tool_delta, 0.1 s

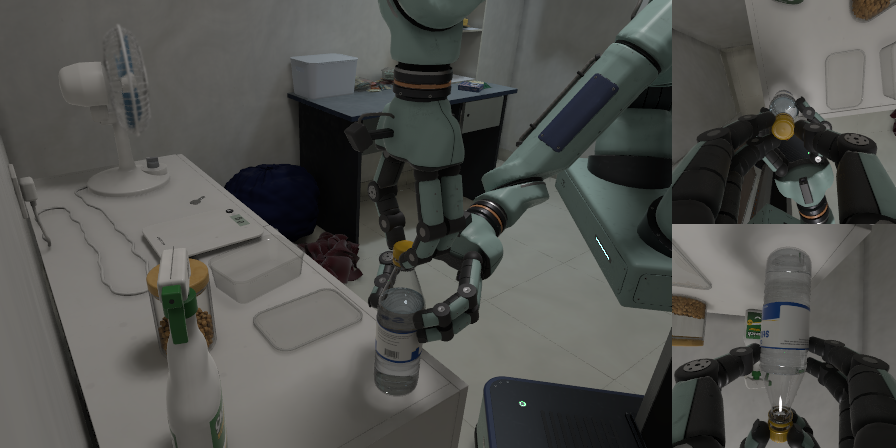R 93 387 526, -67 34 -66, 70 0 -71, 52, tips 0 -38 176, 15 37 177, -15 36 177. L 90 288 523, 0 100 0, -50 0 87, 18, tips 0 23 176, 15 -20 178, -15 -15 177. Camera 510, 0 45 89, 100 -1 0

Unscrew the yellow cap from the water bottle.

R500500500500500500485t500529491i500478494m500477494 L500501497500500457485t500472487i500524489m500519491
